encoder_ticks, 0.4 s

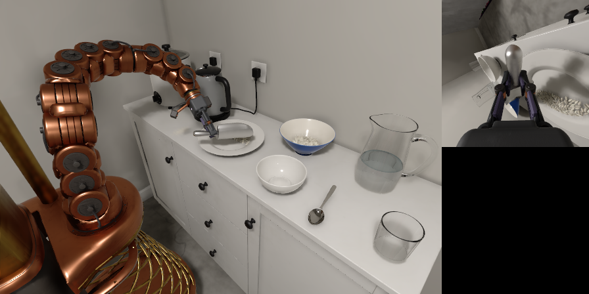R joints 12 5 -35 22 22 26 20, 482 -70 98, -7 -72 -69, 29 64 -71, 17. Torso joints 442. Camera 12 -690 570, 52 64 -57, 74 -67 -7
2189,2100,1648,2298,2300,2343,2270,17,442

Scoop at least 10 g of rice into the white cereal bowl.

2182,2106,1633,2295,2294,2346,2289,0,443
